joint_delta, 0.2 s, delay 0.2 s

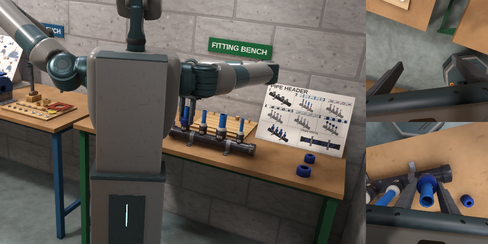R joints 87 52 -92 135 -95 88 130, 438 -230 103, 0 0 -100, 73 68 0, 49. L joints -41 132 20 102 118 -59 26, 569 448 179, 0 0 -100, 0 -100 0, 128. Torso joints 679. Base. Camera -1213 -61 717, 93 -9 -35, -6 -99 8

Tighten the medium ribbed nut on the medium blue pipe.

R491503510503496503708491 L499500500500500501500500 B500500500
